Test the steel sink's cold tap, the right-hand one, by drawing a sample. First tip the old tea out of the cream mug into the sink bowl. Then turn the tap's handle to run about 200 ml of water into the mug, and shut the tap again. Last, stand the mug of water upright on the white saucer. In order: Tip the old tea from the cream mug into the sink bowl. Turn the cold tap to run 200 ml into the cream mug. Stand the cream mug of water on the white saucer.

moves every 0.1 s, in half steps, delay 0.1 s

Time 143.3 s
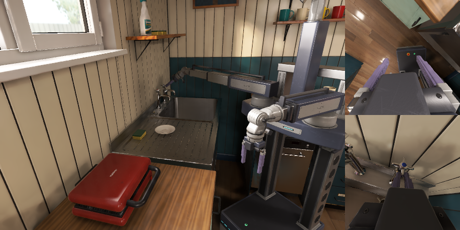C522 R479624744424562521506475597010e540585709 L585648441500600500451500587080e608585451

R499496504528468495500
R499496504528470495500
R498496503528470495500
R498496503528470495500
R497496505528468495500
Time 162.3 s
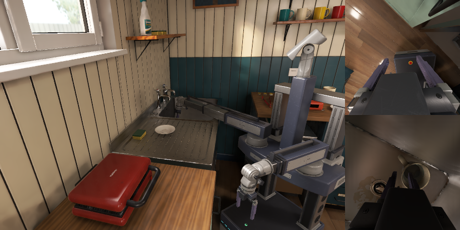C522 R503717726483599499491500600032e528655707 L585717441500600500451500587080e608655451

hold
hold
hold
hold
hold
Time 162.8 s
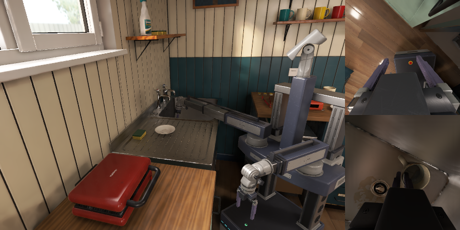C522 R503717726483599499491500600006e528655707 L585717441500600500451500587080e608655451

hold
hold
R501492498 L499496497
R501482498e500486500 L499484497e500486500
R501470498e500474500 L499474497e500474500
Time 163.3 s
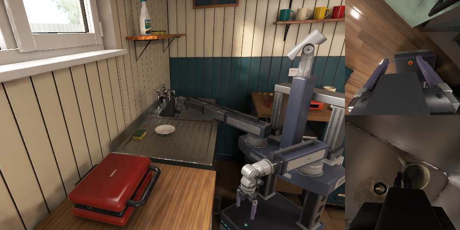C522 R503717726483599499491500600006e528655707 L585717441500600500451500587080e608655451

R500466500e498472499 L501470498e500472500
hold
R501486498
hold
hold
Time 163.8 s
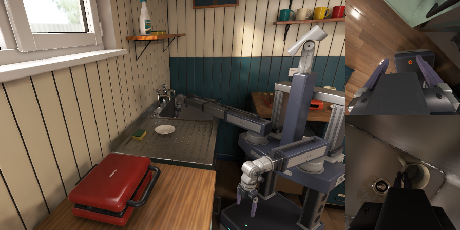C522 R503713726483599498491501600005e528650707 L584713441500600500451500587080e608650451

hold
R514492490504500501500
R530492481
R546492471
R554492464
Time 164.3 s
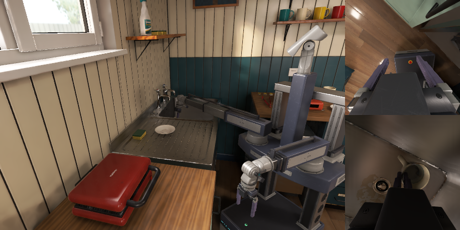C522 R505713725483599499491499600005e530651705 L584713441500600500451500587080e608651451

R562492455
R565492443
R561492425
R547492409
R534492397
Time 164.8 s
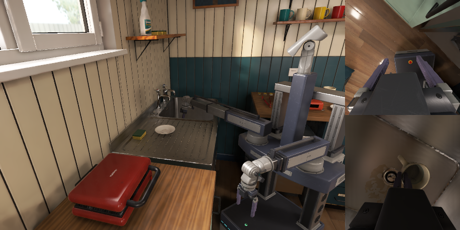C522 R519713713483599499491499600005e544651693 L584713441500600500451500587080e608651451

R521492394
R511492391
R505492392
R500494396
R500494403
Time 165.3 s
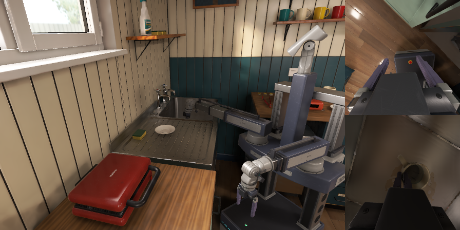C522 R524713689483599500491499600005e550651669 L584713441500600500451500587080e608651451

R500494415
R500494425
R500494442
R499494456
R500494476
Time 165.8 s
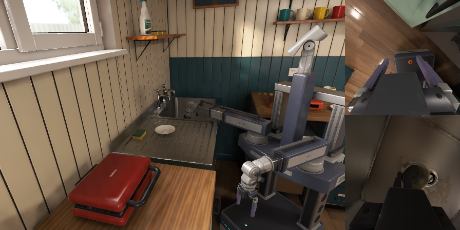C522 R524713669483599499491499600005e551651651 L584713441500600500451500587080e607651451

hold
hold
R501494498
hold
R501492498 L501496498
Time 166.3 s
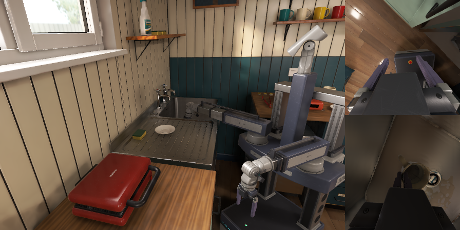C522 R523713666483599499491499600005e551651648 L584713441500600500451500587080e608651451

R501486498 L501492498
R501478498e500484500 L501482498e500484500
R501470498e500476500 L501474498e500476500
R501460498e500466500 L501464498e500466500
R501452498e500458500 L501456498e500458500
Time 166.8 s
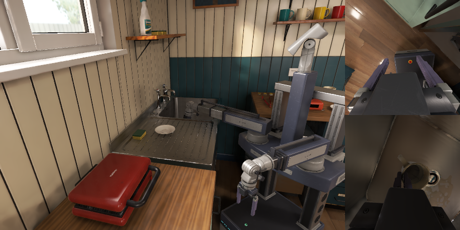C522 R523710666483599499491499600005e551648648 L584710441500600500451500587080e608648451

R501444498e502452501 L501448498e500452500
R501436498e503450499 L501442498e500450500
R501428498e506450499 L499434497e500450500
R501428498e504450501 L499434497e500450500
R501432498e502450501 L501436498e500450500
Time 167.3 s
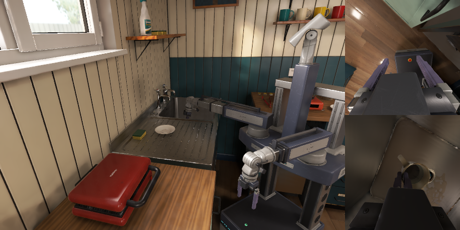C522 R523698666482598499491499600005e552636648 L585699441500600500451500587080e608636451

R501430498e499450502 L501434498e502450501
R501432498e499450502 L500436500e500450500
R501432498e500450500 L500436500e500450500
R500432500e499450502 L501436498e500450500
R500432500e499450502 L501436498e501450498
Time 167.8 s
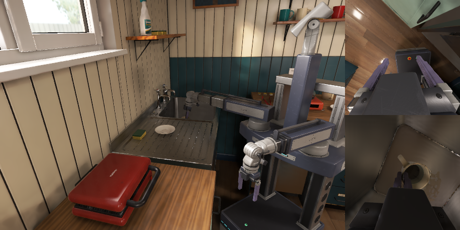C522 R523686666482598499491499600005e552624648 L584686441500600500451500587080e607624451

R501432498e500450500 L499436497e501450498
R501430498e500450500 L501436498e501450498
R501430498e500450500 L501434498e501450498
R501430498e500450500 L501436498e501450498
R501432498e500450500 L499436497e501450498
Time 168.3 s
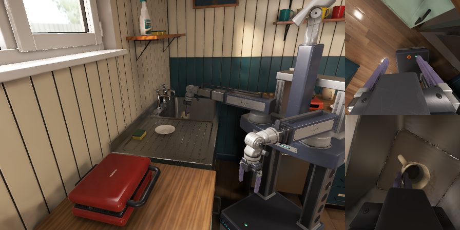C522 R523673666482598499491499600005e552611648 L584674441500600500451500587080e608611451

R501432498e500450500 L501436498e501450498
R501432498e500450500 L501436498e501450498
R501430498e500450500 L501434498e501450498
R501432498e500450500 L499436497e501450498
R501432498e500450500 L501436498e501450498
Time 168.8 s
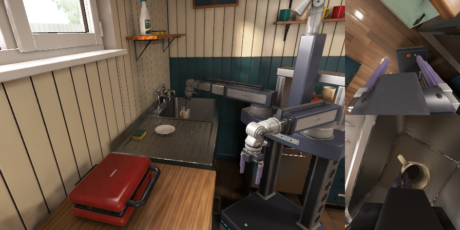C522 R523661666482598499491499600005e552599648 L584661441500600500451500587080e608599451

R501430498e500450500 L501434498e501450498
R499432497e500450500 L501436498e501450498
R499430497e500450500 L501434498e501450498
R501432498e500450500 L502436497e501450498
R502434497e500450500 L502438497e501450498
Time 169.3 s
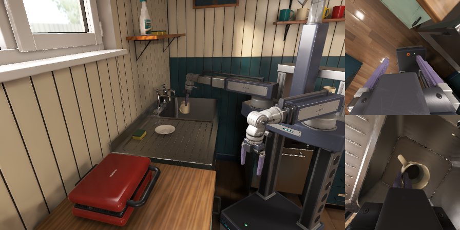C522 R523648666482598499491499600005e552586648 L584649441500600500451500587080e607586451

R502438497e497450501 L501442496e501450498
R501446498e496452499 L499450497e500452500
R501456498e496462502 L499462497e500462500
R501472498e497476501 L501476498e500476500
R501486496 L501490498
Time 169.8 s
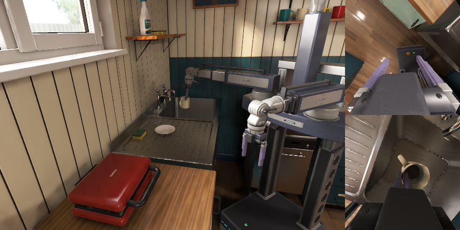C522 R523636667483599499491499600005e551574648 L584637441500600500451500587080e607574451

R499492497
hold
R501496498
hold
hold
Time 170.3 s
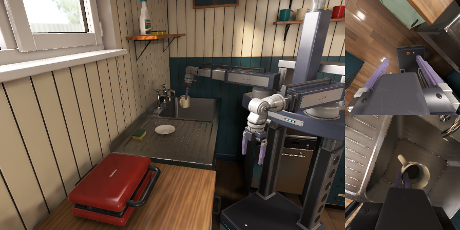C522 R523635666483599499491499600005e551573648 L584636441500600500451500587080e607573451

R496496488500500500500
R491496474
R485496458
R479496445
R474496432
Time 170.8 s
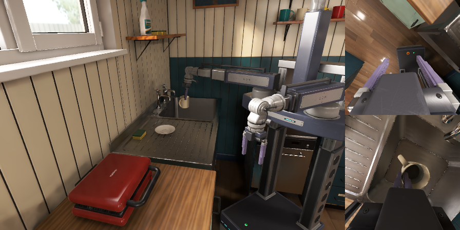C522 R522635663484599499491500600005e550573645 L584636441500600500451500587080e607573451

R466496419500500500500
R460496405
R455496395
R454496389
R452496385
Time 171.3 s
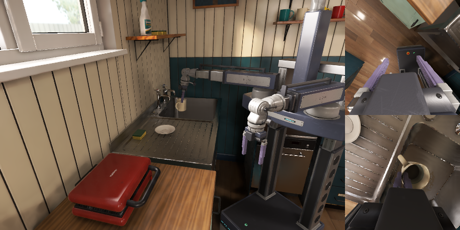C522 R513635643484599498491500600005e543573629 L584636441500600500451500587080e607573451

R452496385
R452496385
R454496386
R452496385
R452496385
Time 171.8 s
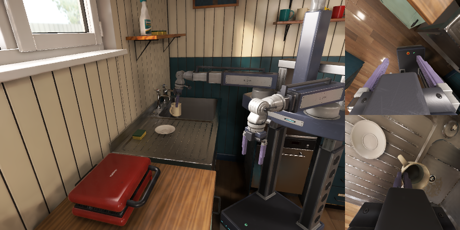C522 R501635616484599499491500600005e534573606 L584636441500600500451500587080e607573451

R451496387
R453496388
R454496389
R459496397
R462496409
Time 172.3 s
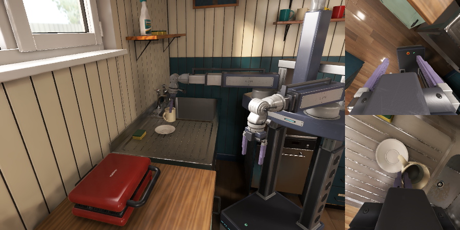C522 R490635590484599499491500600005e524573584 L584636441500600500451500587080e607573451

R468496425
R473496436
R481496453
R486496464
R493496481
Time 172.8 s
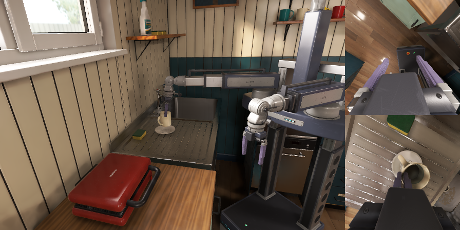C522 R482635572484599498491500600005e517573570 L584636441500600500451500587080e607573451

hold
hold
hold
R503500499e500506500 L503504499e501506498
R501514498e500520500 L503518499e501520498
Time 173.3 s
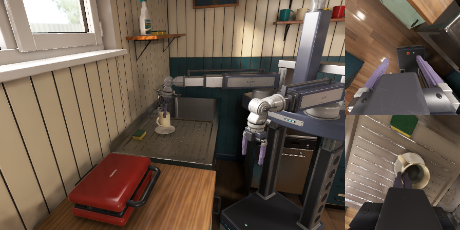C522 R481635570484599498491500600005e516573568 L584636441500600500451500587080e607573451

R501532498e498536499 L501536498e500536500
R501546498e498546499 L501548498e500546500
R503546499e500552500 L500550500e500552500
R503536499e500542500 L503540499e500542500
R502518501e500524500 L501522498e500524500
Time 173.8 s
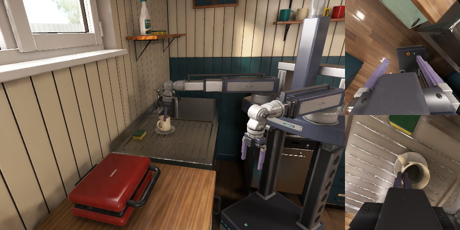C522 R481643570484599498491500600005e516581568 L584644441500600500451500587080e608581451

hold
L500500500
hold
hold
hold
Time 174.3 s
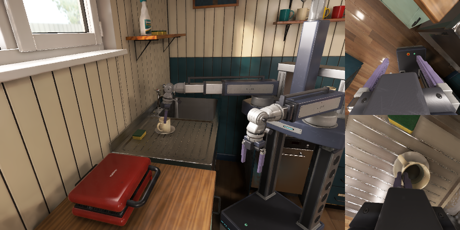C522 R481646570483599499491500600006e516584568 L584647441500600500451500587080e607584451

hold
hold
R501500498500500500540
R501500498500500500540
R501500498500500500540
